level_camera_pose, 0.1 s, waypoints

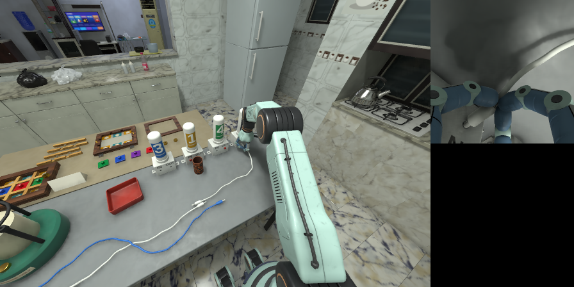R 181 646 643, 0 100 0, -73 0 -69, 2, tips 0 -13 133, 2 3 133, -8 5 132. Base. Camera 678, 0 68 73, 100 0 0
R545661411500600500427500431002t500500500i500500500m500500500 B500500500

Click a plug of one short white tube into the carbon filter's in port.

R545661411500600500427500431022t500523481i472482464m524485472
